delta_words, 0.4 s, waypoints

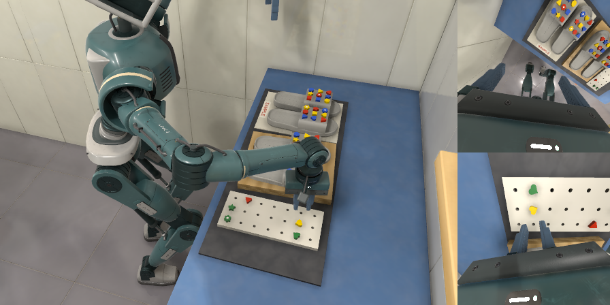R 193 888 689, 0 100 0, -100 0 6, 24. L 133 588 1280, 0 100 0, 9 0 -100, 110. Base. Camera 971, -1 70 71, 100 1 0

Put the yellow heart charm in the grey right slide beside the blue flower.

R left 7 down 31 near 20 ccw 12 L right 0 B500500500
